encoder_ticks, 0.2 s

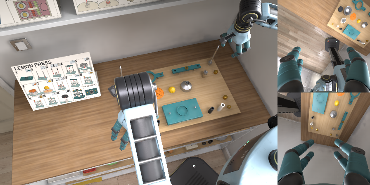R joints 152 51 -127 97 -60 109 -130, 418 -311 1342, -3 -17 -98, 97 -24 1, 51, tips 19 -32 131, 19 35 131, -19 35 131, -19 -35 131. L joints 159 35 -127 72 -43 115 -60, 415 259 1467, 0 0 -100, 0 -100 0, 112, tips 19 66 131, 19 -66 131, -19 -66 131, -19 66 131. Torso joints 835. Base. Camera 270 383 2047, 34 -32 -89, -69 -73 0
3775,2627,608,3151,1361,3286,567,51,19,-32,131,19,35,131,-19,35,131,-19,-35,131,3858,2447,599,2873,1564,3359,1362,112,19,66,131,19,-66,131,-19,-66,131,-19,66,131,835,0,0,2048

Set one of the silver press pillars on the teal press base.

3765,2736,554,3232,1227,3298,530,32,19,-24,131,19,24,131,-19,24,131,-19,-24,131,3859,2447,599,2873,1565,3362,1363,112,19,66,131,19,-66,131,-19,-66,131,-19,66,131,834,0,0,2048
